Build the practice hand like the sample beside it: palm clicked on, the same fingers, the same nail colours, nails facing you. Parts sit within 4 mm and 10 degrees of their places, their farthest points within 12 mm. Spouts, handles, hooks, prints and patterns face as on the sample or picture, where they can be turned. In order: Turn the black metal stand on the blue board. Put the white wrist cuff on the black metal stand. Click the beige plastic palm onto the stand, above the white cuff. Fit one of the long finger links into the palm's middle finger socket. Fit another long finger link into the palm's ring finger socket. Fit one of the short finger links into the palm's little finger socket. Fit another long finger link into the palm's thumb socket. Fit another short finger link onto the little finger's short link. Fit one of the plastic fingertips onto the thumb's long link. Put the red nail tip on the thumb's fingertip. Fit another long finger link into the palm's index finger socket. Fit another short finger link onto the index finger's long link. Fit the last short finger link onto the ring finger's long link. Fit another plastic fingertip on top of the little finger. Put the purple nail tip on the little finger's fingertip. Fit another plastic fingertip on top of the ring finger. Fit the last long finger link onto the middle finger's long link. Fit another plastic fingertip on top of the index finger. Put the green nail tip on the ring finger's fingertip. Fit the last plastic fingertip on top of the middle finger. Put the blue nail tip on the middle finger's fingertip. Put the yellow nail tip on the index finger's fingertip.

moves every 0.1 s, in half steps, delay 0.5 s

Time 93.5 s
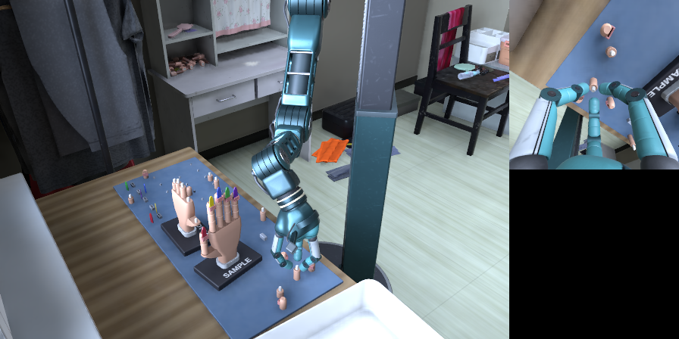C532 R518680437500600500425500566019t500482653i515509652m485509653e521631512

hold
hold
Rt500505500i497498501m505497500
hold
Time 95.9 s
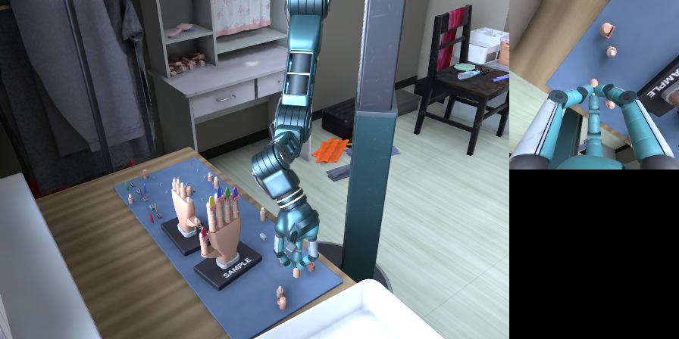C532 R518678437500600500425500566003t500490653i508505653m492505653e521631512

R456460586498516502500m512492492
R446460578494516501500m512492492
R429464563491514504500m512492493
R415470543489514506500
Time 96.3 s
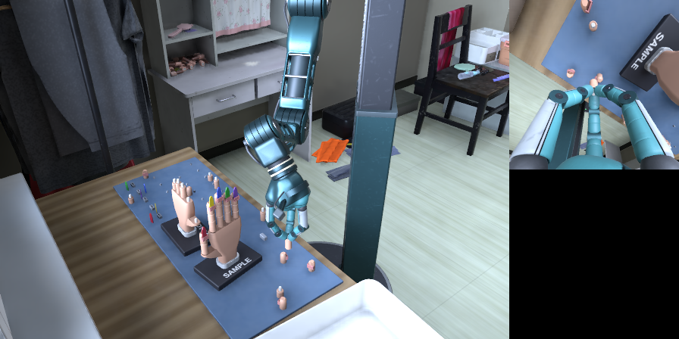C532 R513667450500600499430501571003t500490653i508505653m492505653e520637520

R403478517495514503500
R398486492502514500500t500509496i491494494m510493494
R397494474509516496500t500508496i492495495m509493494
R400498467515516493500m509493494
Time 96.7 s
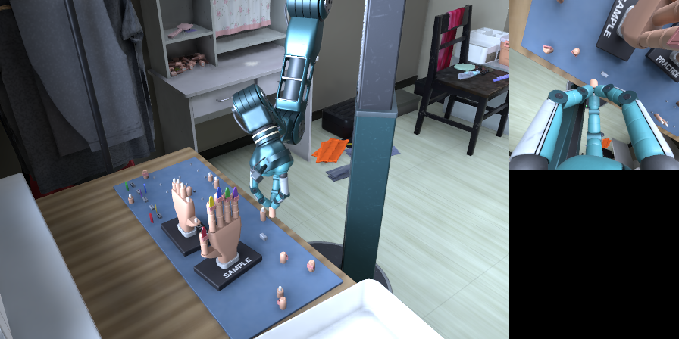C532 R502657471499600495440503580003t500490653i508505653m492505653e516643532

R410498469511512496500t500509496i491494495m510492494
R423500472506510499500t500510495i490494494m511492493
R443508479500508500500i489493493m512491492
R461514487498506500500m512491492
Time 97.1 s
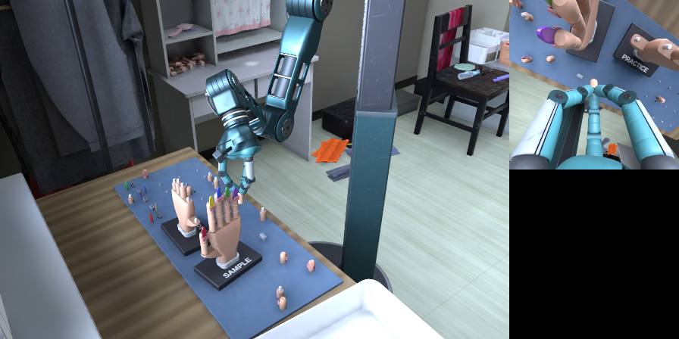C532 R484653474497600492447505585003t500490653i508505653m492505653e508640532

R480516494m512491492
R493512497t500507497i492495496m508493495
R500506498m508493495
R500502500m508493495
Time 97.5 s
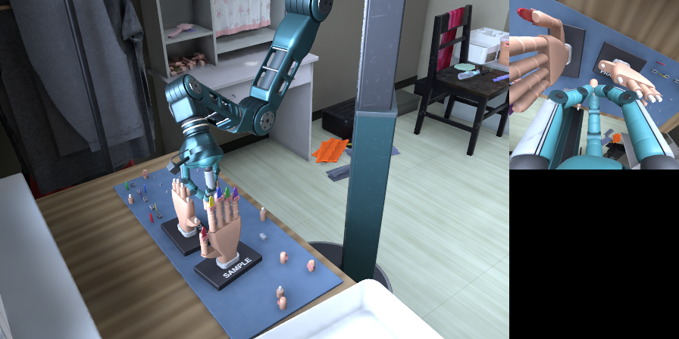C532 R464653467500600501456500590003t500490653i508505653m492505653e496629524

Rt500508496i492495495m508493495
Rm508493495
Rm508493495
Rm508493495
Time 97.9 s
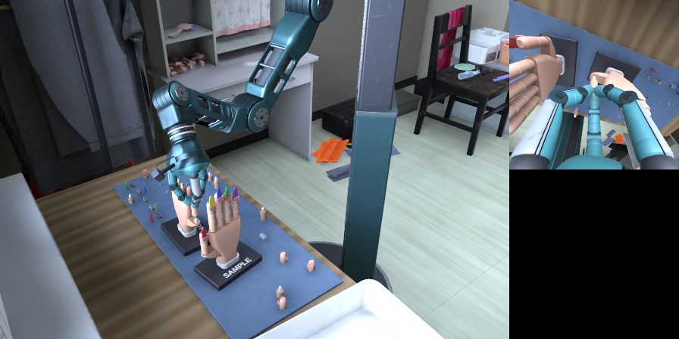C532 R459656465501600500458500591003t500490653i508505653m492505653e493628523

Rm508493495
Rm508493495
R500502500m508493495
R502508502m508493495
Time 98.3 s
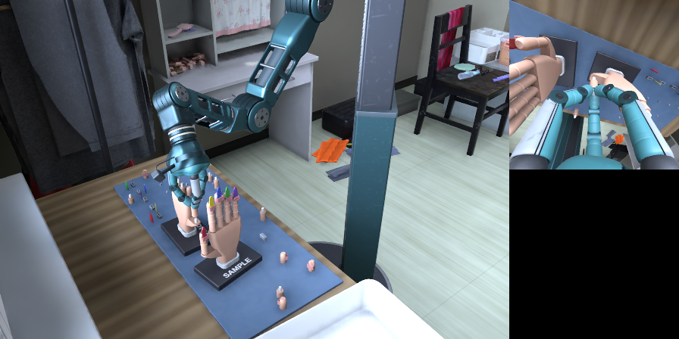C532 R459656465500600500458500591003t500490653i508505653m492505653e493628524

R502514502m508493495
R500514502502500502500m508493495
R500512500m508493495
R500514500500500500500m508493495
R500518500i493495496m508493495
R500520500t500508496i491494495m509492494
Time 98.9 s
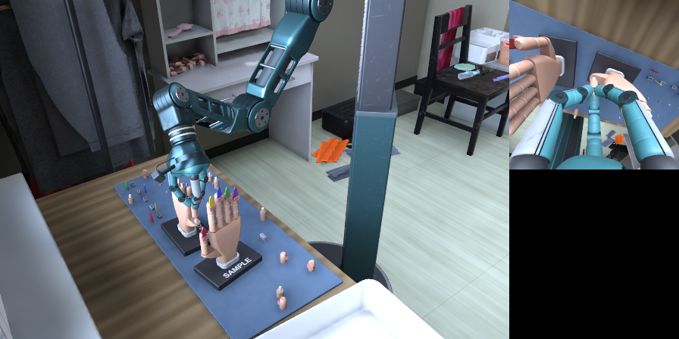C532 R459657466500600500458500591003t500490653i508505653m492505653e494628524

Rt500509495i490494494m510491493
Rt500510495i489493494m511491493
Rm511491493
Rm511491493
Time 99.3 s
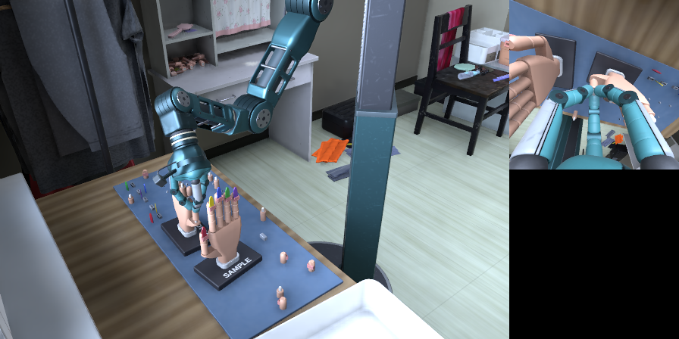C532 R459659466499600500458499591003t500490653i508505653m492505653e494629524

R502526500m511491493
R502536498m511491493
R500540498
R500544498
